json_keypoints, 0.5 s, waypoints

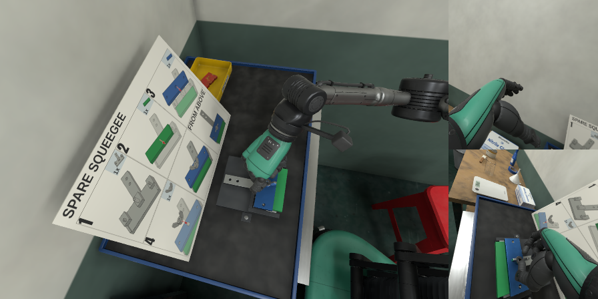R 508 -147 62, -6 4 -100, 57 82 0, 7, tips 16 30 107, 19 59 109, 7 45 63, -10 42 56, -22 41 51. L 510 271 338, 77 -52 -36, -63 -65 -42, 96, tips 15 12 123, 21 -106 124, 4 -106 125, -13 -107 122, -28 -104 102. Camera 516 60 591, 18 -45 -88, -97 -24 -8
{"right": {"points": [515.3, -152.2, 181.7, 500.5, -158.4, 62.0, 515.6, -136.5, 62.0], "thumb": [16.4, 30.5, 107.3], "index": [18.9, 59.3, 108.6], "middle": [6.5, 44.9, 63.2], "ring": [-10.4, 42.4, 56.2], "little": [-21.9, 41.4, 51.2]}, "left": {"points": [416.9, 333.7, 381.8, 473.1, 233.6, 314.1, 546.5, 308.9, 362.8], "thumb": [15.0, 12.0, 123.1], "index": [21.1, -105.6, 124.2], "middle": [4.0, -106.2, 125.3], "ring": [-12.6, -106.9, 121.5], "little": [-28.1, -104.4, 102.2]}}

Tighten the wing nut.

{"right": {"points": [486.8, -179.7, 209.8, 493.2, -171.5, 88.8, 526.2, -157.6, 97.1], "thumb": [17.4, 24.9, 106.4], "index": [17.4, 68.4, 107.6], "middle": [6.5, 43.8, 73.4], "ring": [-10.3, 40.2, 65.2], "little": [-20.9, 38.9, 59.2]}, "left": {"points": [416.6, 333.5, 381.9, 472.7, 233.4, 314.1, 546.2, 308.7, 362.9]}}
